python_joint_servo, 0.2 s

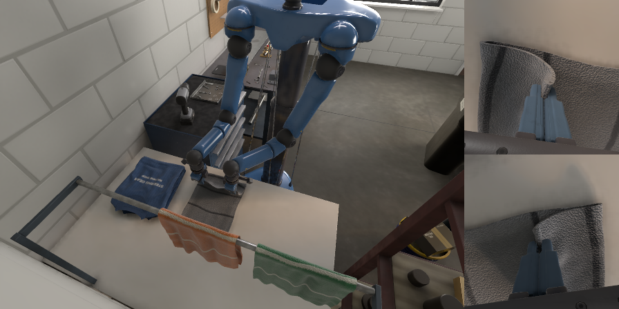R joints -2 17 76 -1 -101 -98, 516 -202 878, -12 -2 -99, -98 -18 12, 4. L joints -28 22 70 4 -97 -51, 484 -17 878, -12 -2 -99, 98 18 -12, 5. Torso joints 787. Base. Camera 1058 342 1902, -57 -36 -74, -52 86 -2
right.servo_j([-0.040, 0.302, 1.335, -0.020, -1.755, -1.713])
right.gripper.move(0.004)
left.servo_j([-0.488, 0.377, 1.224, 0.075, -1.692, -0.895])
left.gripper.move(0.005)
torso.move(0.787)
base.move(0.000, 0.000, 0.000)

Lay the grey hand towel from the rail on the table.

right.servo_j([-0.048, 0.393, 1.159, -0.025, -1.725, -1.705])
right.gripper.move(0.000)
left.servo_j([-0.454, 0.457, 1.059, 0.106, -1.653, -0.934])
left.gripper.move(0.004)
